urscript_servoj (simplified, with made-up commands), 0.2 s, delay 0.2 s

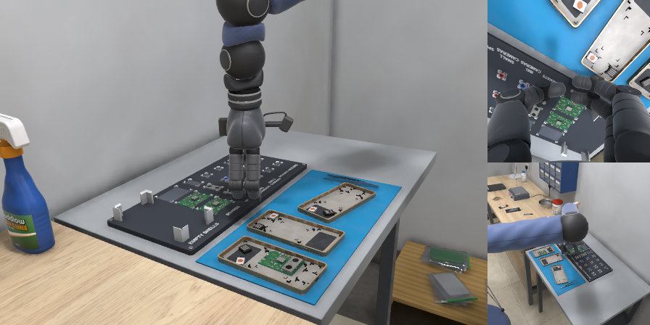R joints 103 22 -115 99 -71 7 40, 773 -58 37, 2 -4 -100, -59 81 -5, 9, tips 0 -17 159, 15 15 160, -15 15 160. Torso joints 690. Base. Camera 231 508 407, 65 -67 -36, -73 -69 -4
servoj([1.8055, 0.3771, -2.0026, 1.7295, -1.2312, 0.1233, 0.6989])
rq_move(240)
set_thumb([0.000, -0.017, 0.159])
set_index([0.015, 0.015, 0.160])
set_middle([-0.015, 0.015, 0.160])
set_torso([0.690])
set_base([0.000, 0.000, 0.0000])

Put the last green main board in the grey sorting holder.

servoj([1.8332, 0.2849, -2.0113, 1.8462, -1.2360, 0.1411, 1.4341])
